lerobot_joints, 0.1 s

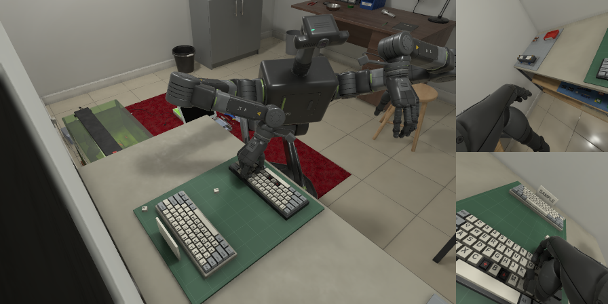R joints 144 48 -120 139 84 -98 146, 416 -232 32, 3 6 -100, 49 -87 -3, 7, tips 17 31 107, 18 61 108, 7 44 69, -9 41 62, -21 40 56. L joints 145 47 -82 116 95 -98 70, 458 172 243, 0 0 -100, -100 0 0, 96, tips 15 12 123, 21 -106 124, 4 -106 125, -13 -107 122, -28 -104 102. Torso joints 118. Base. Camera 1112 -401 754, -75 9 -65, 13 99 -2
{"right_j1.pos": 144.2, "right_j2.pos": 47.5, "right_j3.pos": -119.6, "right_j4.pos": 139.2, "right_j5.pos": 84.2, "right_j6.pos": -98.5, "right_j7.pos": 146.0, "right_grip.pos": 7, "right_thumb_x.pos": 17.5, "right_thumb_y.pos": 30.6, "right_thumb_z.pos": 106.6, "right_index_x.pos": 18.1, "right_index_y.pos": 61.3, "right_index_z.pos": 108.4, "right_middle_x.pos": 6.7, "right_middle_y.pos": 43.7, "right_middle_z.pos": 69.2, "right_ring_x.pos": -9.5, "right_ring_y.pos": 40.7, "right_ring_z.pos": 61.8, "right_little_x.pos": -21.3, "right_little_y.pos": 40.3, "right_little_z.pos": 55.7, "left_j1.pos": 144.8, "left_j2.pos": 47.0, "left_j3.pos": -81.5, "left_j4.pos": 116.4, "left_j5.pos": 94.9, "left_j6.pos": -98.5, "left_j7.pos": 69.6, "left_grip.pos": 100, "left_thumb_x.pos": 15.1, "left_thumb_y.pos": 12.0, "left_thumb_z.pos": 123.1, "left_index_x.pos": 21.1, "left_index_y.pos": -105.7, "left_index_z.pos": 124.2, "left_middle_x.pos": 4.0, "left_middle_y.pos": -106.2, "left_middle_z.pos": 125.3, "left_ring_x.pos": -12.5, "left_ring_y.pos": -106.9, "left_ring_z.pos": 121.5, "left_little_x.pos": -28.1, "left_little_y.pos": -104.4, "left_little_z.pos": 102.2, "t1.pos": 118.2, "forward.pos": 0.0, "left.pos": 0.0, "turn_left.pos": 0.0}

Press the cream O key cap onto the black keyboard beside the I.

{"right_j1.pos": 144.4, "right_j2.pos": 46.9, "right_j3.pos": -119.5, "right_j4.pos": 138.6, "right_j5.pos": 85.2, "right_j6.pos": -99.1, "right_j7.pos": 145.4, "right_grip.pos": 7, "right_thumb_x.pos": 17.5, "right_thumb_y.pos": 31.8, "right_thumb_z.pos": 106.6, "right_index_x.pos": 18.1, "right_index_y.pos": 61.2, "right_index_z.pos": 108.4, "right_middle_x.pos": 6.7, "right_middle_y.pos": 43.7, "right_middle_z.pos": 72.8, "right_ring_x.pos": -9.5, "right_ring_y.pos": 40.7, "right_ring_z.pos": 63.5, "right_little_x.pos": -21.3, "right_little_y.pos": 40.3, "right_little_z.pos": 57.5, "left_j1.pos": 144.8, "left_j2.pos": 47.0, "left_j3.pos": -81.5, "left_j4.pos": 116.4, "left_j5.pos": 94.9, "left_j6.pos": -98.5, "left_j7.pos": 69.6, "left_grip.pos": 100, "left_thumb_x.pos": 15.1, "left_thumb_y.pos": 12.0, "left_thumb_z.pos": 123.1, "left_index_x.pos": 21.1, "left_index_y.pos": -105.7, "left_index_z.pos": 124.2, "left_middle_x.pos": 4.0, "left_middle_y.pos": -106.2, "left_middle_z.pos": 125.3, "left_ring_x.pos": -12.5, "left_ring_y.pos": -106.9, "left_ring_z.pos": 121.5, "left_little_x.pos": -28.1, "left_little_y.pos": -104.4, "left_little_z.pos": 102.2, "t1.pos": 118.2, "forward.pos": 0.0, "left.pos": -0.1, "turn_left.pos": 0.0}
